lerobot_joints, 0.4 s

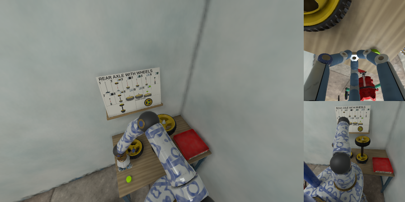R joints -28 66 29 101 -60 31 -100, 342 346 682, -1 -1 -100, -96 -30 1, 12, tips 0 -14 146, 12 7 146, -12 7 146. Torso joints 537. Base. Camera 26 152 1572, 78 0 -63, 0 -100 0
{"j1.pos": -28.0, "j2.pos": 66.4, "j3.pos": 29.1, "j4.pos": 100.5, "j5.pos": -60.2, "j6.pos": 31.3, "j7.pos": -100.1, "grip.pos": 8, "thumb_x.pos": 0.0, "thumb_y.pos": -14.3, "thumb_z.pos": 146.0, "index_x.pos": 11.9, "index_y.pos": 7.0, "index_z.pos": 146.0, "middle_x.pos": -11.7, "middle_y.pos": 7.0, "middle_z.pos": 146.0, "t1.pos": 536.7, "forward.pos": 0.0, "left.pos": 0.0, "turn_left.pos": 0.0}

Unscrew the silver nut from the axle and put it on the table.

{"j1.pos": -30.4, "j2.pos": 72.7, "j3.pos": 26.7, "j4.pos": 95.9, "j5.pos": -63.6, "j6.pos": 28.9, "j7.pos": -101.7, "grip.pos": 0, "thumb_x.pos": 0.0, "thumb_y.pos": -5.5, "thumb_z.pos": 141.9, "index_x.pos": -1.0, "index_y.pos": 0.4, "index_z.pos": 139.0, "middle_x.pos": 0.5, "middle_y.pos": 0.2, "middle_z.pos": 139.0, "t1.pos": 536.8, "forward.pos": 0.3, "left.pos": -0.1, "turn_left.pos": 0.0}
